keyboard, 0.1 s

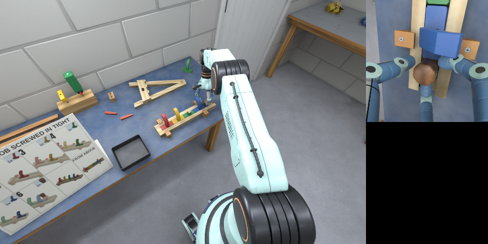R 133 710 646, 4 94 -33, -14 33 93, 37, tips 0 -27 147, 22 13 146, -24 12 146. Base. Camera 760, 0 82 58, 100 0 0

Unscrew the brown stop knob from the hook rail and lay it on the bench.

> r1 k1 e12 z2
